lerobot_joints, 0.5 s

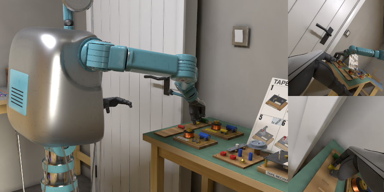R joints 89 30 -107 78 48 -48 71, 630 -171 844, 0 0 -100, 100 0 0, 2, tips 15 35 124, 16 59 125, 6 44 71. L joints 17 55 -55 110 7 24 106, 362 85 901, -14 -98 -14, -97 17 -20, 96, tips 15 12 123, 21 -106 124, 4 -106 125. Torso joints 299. Base. Camera -603 -1310 1342, 61 76 -22, 78 -62 0
{"right_j1.pos": 88.6, "right_j2.pos": 29.6, "right_j3.pos": -106.8, "right_j4.pos": 77.9, "right_j5.pos": 48.2, "right_j6.pos": -48.4, "right_j7.pos": 71.2, "right_grip.pos": 2, "right_thumb_x.pos": 15.3, "right_thumb_y.pos": 34.7, "right_thumb_z.pos": 123.7, "right_index_x.pos": 16.4, "right_index_y.pos": 59.3, "right_index_z.pos": 125.0, "right_middle_x.pos": 6.5, "right_middle_y.pos": 43.8, "right_middle_z.pos": 70.8, "left_j1.pos": 16.8, "left_j2.pos": 55.4, "left_j3.pos": -54.7, "left_j4.pos": 109.5, "left_j5.pos": 7.3, "left_j6.pos": 24.2, "left_j7.pos": 106.3, "left_grip.pos": 100, "left_thumb_x.pos": 15.2, "left_thumb_y.pos": 12.0, "left_thumb_z.pos": 123.1, "left_index_x.pos": 21.2, "left_index_y.pos": -105.6, "left_index_z.pos": 124.3, "left_middle_x.pos": 4.1, "left_middle_y.pos": -106.2, "left_middle_z.pos": 125.3, "t1.pos": 299.0, "forward.pos": 0.0, "left.pos": 0.0, "turn_left.pos": 0.0}

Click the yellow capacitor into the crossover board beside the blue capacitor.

{"right_j1.pos": 94.9, "right_j2.pos": 40.5, "right_j3.pos": -106.7, "right_j4.pos": 93.8, "right_j5.pos": 49.5, "right_j6.pos": -53.9, "right_j7.pos": 71.6, "right_grip.pos": 0, "right_thumb_x.pos": 16.0, "right_thumb_y.pos": 43.8, "right_thumb_z.pos": 121.0, "right_index_x.pos": 17.3, "right_index_y.pos": 49.3, "right_index_z.pos": 122.0, "right_middle_x.pos": 6.5, "right_middle_y.pos": 43.9, "right_middle_z.pos": 65.3, "left_j1.pos": 16.9, "left_j2.pos": 55.1, "left_j3.pos": -54.9, "left_j4.pos": 109.1, "left_j5.pos": 7.2, "left_j6.pos": 24.4, "left_j7.pos": 106.3, "left_grip.pos": 100, "left_thumb_x.pos": 15.1, "left_thumb_y.pos": 11.9, "left_thumb_z.pos": 123.1, "left_index_x.pos": 21.2, "left_index_y.pos": -105.6, "left_index_z.pos": 124.3, "left_middle_x.pos": 4.1, "left_middle_y.pos": -106.1, "left_middle_z.pos": 125.3, "t1.pos": 300.9, "forward.pos": 0.0, "left.pos": 0.0, "turn_left.pos": 0.0}
